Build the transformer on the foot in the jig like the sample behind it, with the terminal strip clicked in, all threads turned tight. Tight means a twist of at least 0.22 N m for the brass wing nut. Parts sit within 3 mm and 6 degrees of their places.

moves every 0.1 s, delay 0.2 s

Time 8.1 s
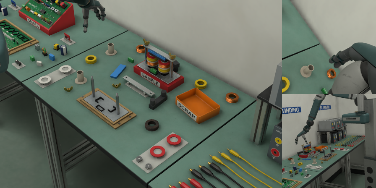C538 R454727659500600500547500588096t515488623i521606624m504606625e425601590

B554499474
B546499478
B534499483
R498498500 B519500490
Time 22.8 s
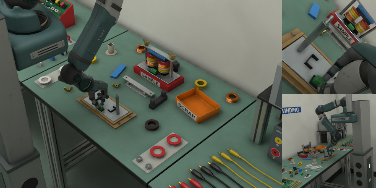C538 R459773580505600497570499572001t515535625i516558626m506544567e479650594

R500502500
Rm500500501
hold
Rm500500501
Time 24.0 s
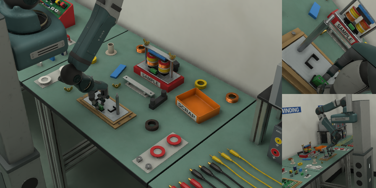C538 R459773580505600497570499572005t515532625i516560626m506544569e479650594

Rm500500502
R500496500m500500502
R500490500m500500502
R500486500t500501500m500500502
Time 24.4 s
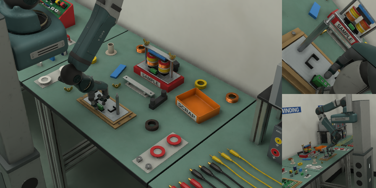C538 R459773580505600497570499572011t515529625i515565626m507544571e479650594

R500486500
R499490500m500500502
R500495500
hold
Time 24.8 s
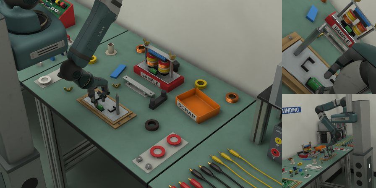C538 R459768580505600497570499572010t515529625i515565626m507544573e480645595

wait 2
Rt500499500i500502500
Rt500490501i500512501m499501511
Rt500475502i502525502m498511532
Rt500465500i505533500m497536547
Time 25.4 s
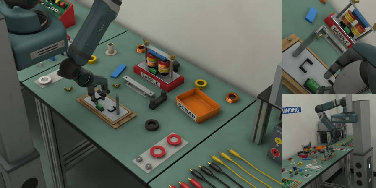C538 R459767580505600497570499572011t515529625i515566626m507544575e480644595

Rt500467497i505527497m499553540
Ri507518496m502546521
Rm503530503
Rm502516499
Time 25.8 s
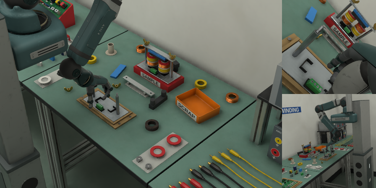C538 R459767580505600497570499572082t515494625i520599626m504583625e480644595

hold
hold
hold
R510498502502505501500t500510502i500492502m500494500
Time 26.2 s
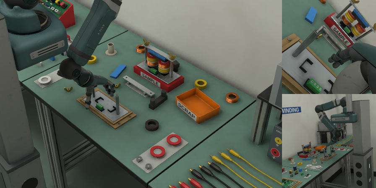C538 R459767580505600497570499572096t515488623i524606624m507606625e480644595

R520495503503510501500t500517501i500484501m500488500
R527494504505513501500
R529494504507515502500t500511500i500490500m500488500
R529494504509517502500t500512500i500489500m500488500
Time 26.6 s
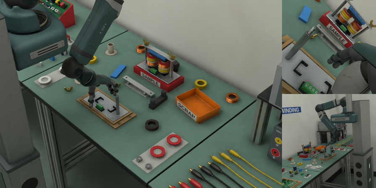C538 R464766582503600500576498565081t515500625i523594626m506598625e483640591

R528494503509517502500t500514500i500488500m500488500
R527496503510516502500t500513500i500489500m500488500
R525498502510516502500t500503500i500496500m500488500
R525499502511516502500t500502500i500495500m500495500
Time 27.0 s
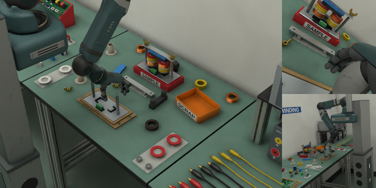C538 R476763584501599512590494544053t515514625i523580626m506584626e488636585

R524499502511516501500t500498500i500499500
R524500502512516501500t500503499i500497499m500500499
R524501502512515502500t500502500i500498500m500497500
R525501502512515502500t500503500m500497500
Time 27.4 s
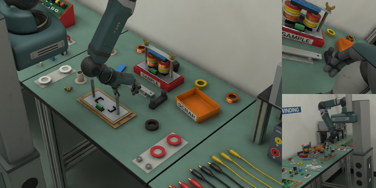C538 R486763586503596528598492520044t515517625i523576626m506577626e491636580

R525501502513515501500t500507499i500496499m500496499
R526502502513515501500t500502500i500499500m500499500
R528504503513514501500t500499500
R532504504513513501500i500502501
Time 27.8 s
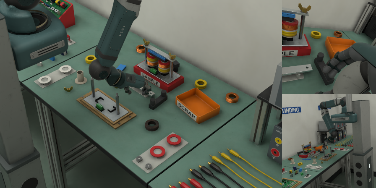C538 R497763588508589545600493496036t515522624i523572625m506573625e493637576

R534504504512513501500
R531505503509510501500
R526504503506507501500
R516502502503504500500
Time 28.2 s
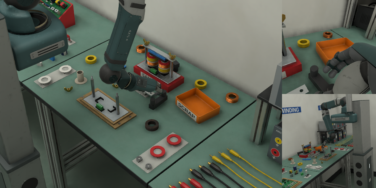C538 R511765591516580558597498476039t515520624i523574626m506574625e494640573

hold
hold
R500499499500500500500
R500501499t500501500i500499500
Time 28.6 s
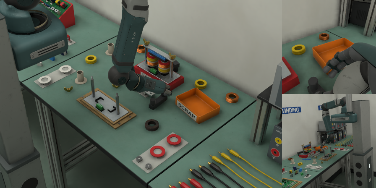C538 R517765592518578560596500472039t515519624i523574626m506574625e494640573

R498508499t500505499i500496499m500497499
R497516500t500501500i500499500m500499500
R497520500t500506499i500497499m500497499
R499521500t500498500i500501500m500501500
R500520500t500504500i500497500m500498500
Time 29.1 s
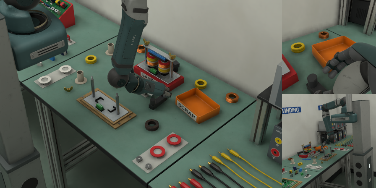C538 R516770592518578561596500472035t515522624i523572625m506572625e494646573

R500518499t500498501i500501501m500500501
R500511499
Ri500501500m500501500
hold
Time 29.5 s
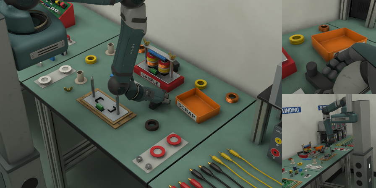C538 R516778592518577561596500472033t515523624i523571626m506571625e492653572

hold
R501499500494496501500t500505500i500495500m500496500
R502499500489492503500t500505499i500497500m500498500
R502498500485489504500t501511498i500495499m500496499
